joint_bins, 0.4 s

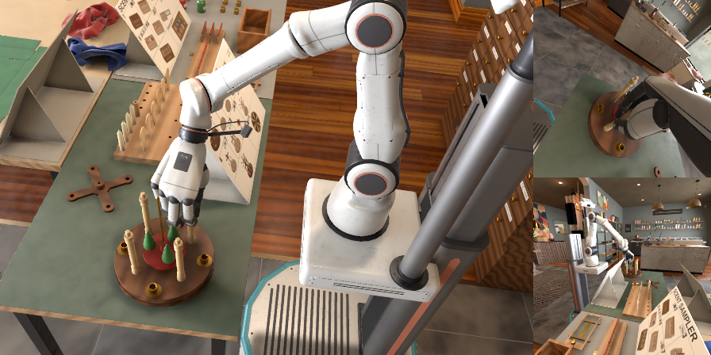R joints 7 7 127 29 64 -133, 460 81 140, -3 -1 -100, 21 98 -1, 2, tips 23 57 176, 30 79 175, 5 81 173, -14 57 93, -31 56 85. Torso joints 522. Base. Camera 286 770 1059, 1 -68 -74, -99 -10 9

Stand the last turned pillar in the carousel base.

128 127 128 128 128 129 15 128 124 128 128 132 128 128 131 128 128 128 128 128 128 128 128 128 128 128
